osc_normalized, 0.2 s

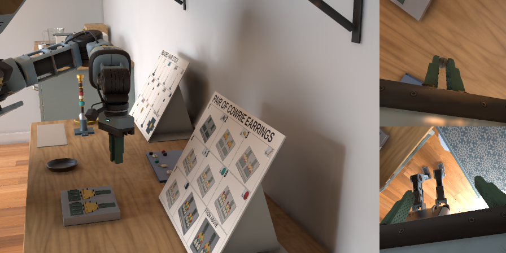R 289 -198 252, 0 0 -100, 0 -100 0, 110. L 434 264 69, -3 -4 -100, -79 61 0, 14. Base. Camera 982 -1059 530, -24 94 -26, 97 25 -2

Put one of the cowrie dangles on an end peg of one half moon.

[0.000, 0.000, 0.000, 0.000, 0.000, 0.000, -1.00, -0.130, -0.316, -0.014, -0.015, 0.009, -0.222, 0.82, 0.000, 0.000, 0.000]
